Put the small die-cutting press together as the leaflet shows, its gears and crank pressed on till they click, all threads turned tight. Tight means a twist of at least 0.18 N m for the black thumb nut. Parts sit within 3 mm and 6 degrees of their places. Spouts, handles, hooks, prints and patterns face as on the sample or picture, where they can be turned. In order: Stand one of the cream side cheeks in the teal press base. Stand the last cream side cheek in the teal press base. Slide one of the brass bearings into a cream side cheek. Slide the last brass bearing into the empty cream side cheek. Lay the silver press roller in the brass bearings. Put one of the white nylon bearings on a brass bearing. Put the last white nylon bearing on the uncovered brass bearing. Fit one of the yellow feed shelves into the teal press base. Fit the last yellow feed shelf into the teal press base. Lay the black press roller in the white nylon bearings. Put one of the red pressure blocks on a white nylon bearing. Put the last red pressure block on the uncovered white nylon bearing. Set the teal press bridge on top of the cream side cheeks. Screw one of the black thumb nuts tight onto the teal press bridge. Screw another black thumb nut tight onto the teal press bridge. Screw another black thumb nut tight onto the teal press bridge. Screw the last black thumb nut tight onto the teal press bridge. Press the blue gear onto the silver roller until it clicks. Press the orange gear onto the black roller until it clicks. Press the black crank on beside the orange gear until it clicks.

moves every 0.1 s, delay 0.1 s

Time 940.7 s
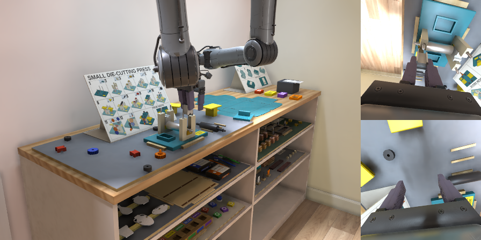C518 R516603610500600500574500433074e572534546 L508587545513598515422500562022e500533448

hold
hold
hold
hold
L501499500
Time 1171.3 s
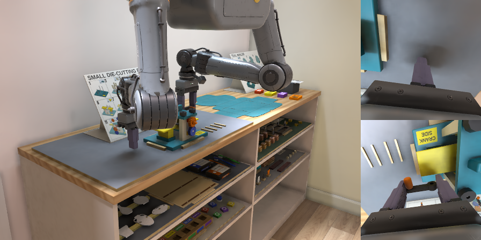C518 R508598580500600500437500422065e583553531 L460616520500600500437500423000e487556433

hold
R499498500 L500498500
R499492500e500493500 L500492500e501492500
R500485500e500484500 L500485500e501484500
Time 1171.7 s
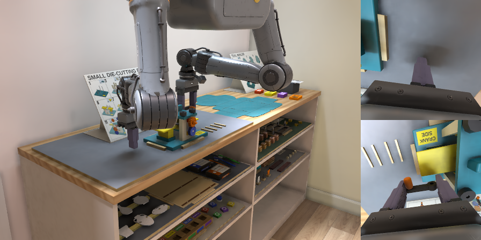C518 R508597580500600500437500422065e583553531 L460615520500600500437500423000e487556433

R500479500e500479500 L500478500e500479500
R500474500e499479500 L501474500e499479499
R500474500e499479500 L500475500e500479499
R500479500e500479500 L500480500e500479500
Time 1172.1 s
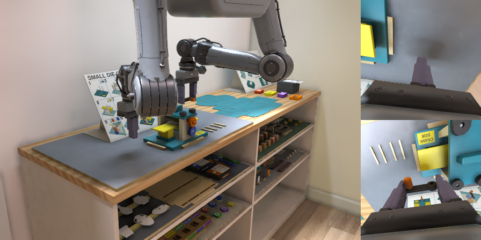C518 R508587580500600500437500422065e583545531 L460605520500600500437500423000e487548433

R500481500e500479500 L500481500e500479500
R500480500e500479500 L500479500e500479500
R500479501e500479500 L500479500e500479500
R500481500e501479500 L500481500e500479500
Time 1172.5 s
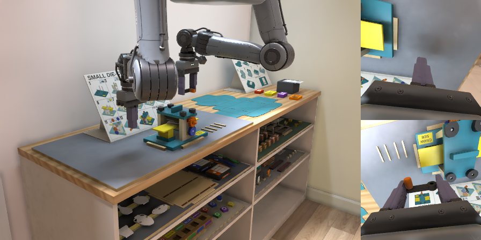C518 R508578580500600500437500422065e583536531 L460595520500600500437500423000e487539433

R500486500e502479500 L500486500e501480500
Re501488500 Le501488500
hold
hold
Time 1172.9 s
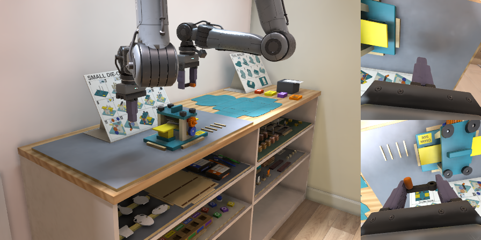C518 R508573580500600500437500422065e583528531 L460591520500600500437500423000e488531433

hold
R500499500 L500499500
R500499499 L500500500
R503501494502499498500 L500506500
R508504485504498496500 L500513500
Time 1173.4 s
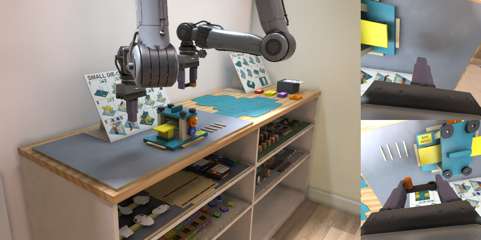C518 R508573580501600500437501422065e583528531 L460591520500600500437500423000e488531433

R515507472502497493500 L501526500
R519510458497498492500 L501539500
R520512450493500493500 L500545500
R520513448491502495500 L500544500
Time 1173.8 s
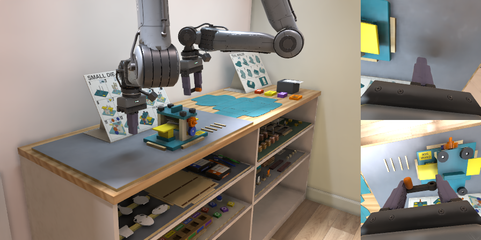C518 R515577565511599501440507420065e594525538 L460605520500600500437500423000e488531435

R519518451494503500500 L500534500501499500500
R516523455498502505500 L500521500
R511526467502501508500 L501511500
R504526479504501508500 L500506501
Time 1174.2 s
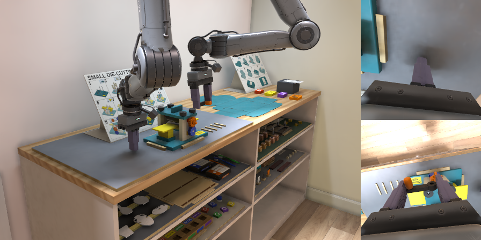C518 R523585545509599494438501422065e605519538 L461618519500600500437500422000e489532439

R502527486504500508500 L499504501
R503525491503500506500 L500505500
R503522497 L501507499
R500515499 L502508498
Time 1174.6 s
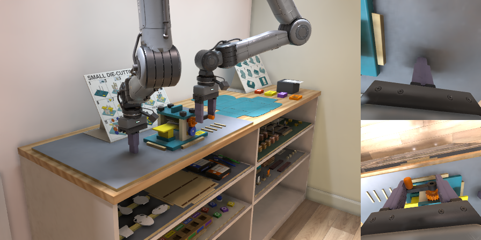C518 R525597539500600500437500422065e607517567 L460620520500600500437500422000e489532440

L503510497
L504511497
hold
hold
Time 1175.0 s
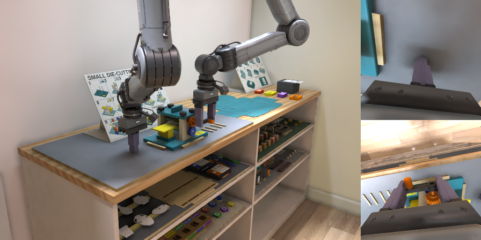C518 R524599539500600500437500422065e606517568 L460620520500600500437500422000e489532440

hold
hold
R502499500
R503499500
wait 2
R498499503
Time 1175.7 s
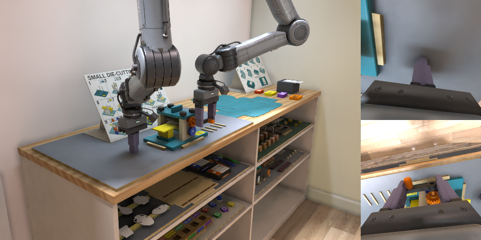C518 R525599539499600500437500422065e606517568 L460620520500600500437500422000e489532440

R495499505
R496500505
R497500504
hold
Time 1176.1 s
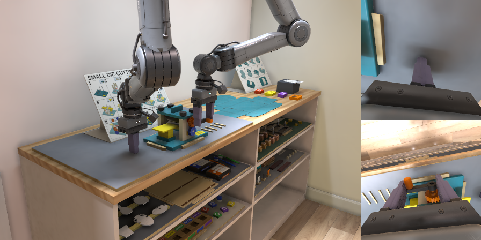C518 R523599541500600500437500422065e606518565 L460620520500600500437500422000e489532440

hold
R500500501500500500500
hold
hold
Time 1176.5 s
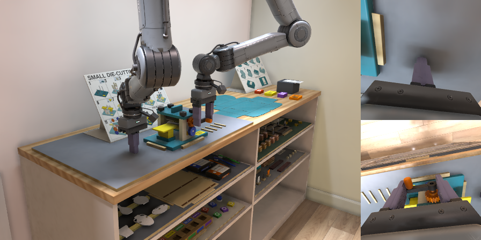C518 R523599541500600500437500422065e606518564 L460620520500600500437500422000e489532440

R500501501
R500501500
R500500500
hold
